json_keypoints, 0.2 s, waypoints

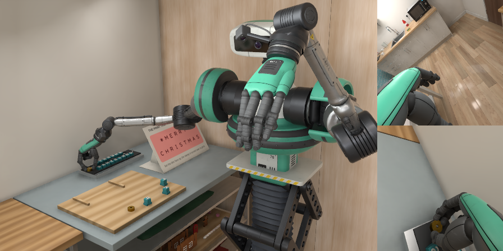R 159 -797 38, 0 0 -100, 65 -76 0, 17, tips 15 30 124, 24 62 125, 6 61 124, -9 40 62, -21 39 56. L 561 248 494, 0 0 -100, -100 0 0, 96, tips 15 12 123, 21 -106 124, 4 -106 125, -13 -107 122, -28 -104 102. Base. Camera 1192 578 728, -75 -59 -29, -61 79 -3
{"right": {"points": [159.5, -797.2, 157.6, 147.4, -782.9, 37.6, 171.4, -810.9, 37.5], "thumb": [15.0, 29.6, 123.7], "index": [24.3, 61.9, 124.8], "middle": [5.6, 61.2, 124.5], "ring": [-9.4, 40.1, 62.1], "little": [-20.9, 39.4, 56.0]}, "left": {"points": [561.7, 248.3, 614.5, 503.5, 247.9, 494.6, 619.5, 248.0, 494.4], "thumb": [15.1, 12.0, 123.1], "index": [21.1, -105.7, 124.2], "middle": [4.0, -106.2, 125.3], "ring": [-12.5, -106.9, 121.5], "little": [-28.1, -104.4, 102.2]}, "base": [0.0, 0.0, 0.000]}

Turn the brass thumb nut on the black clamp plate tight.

{"right": {"points": [160.5, -798.9, 156.2, 156.7, -787.6, 36.3, 163.8, -808.3, 36.1], "thumb": [16.3, 44.3, 119.1], "index": [22.2, 53.9, 122.8], "middle": [5.5, 54.9, 121.9], "ring": [-9.9, 40.1, 59.4], "little": [-20.4, 39.9, 54.1]}, "left": {"points": [562.1, 248.3, 614.2, 503.9, 247.9, 494.3, 619.9, 248.0, 494.1]}}
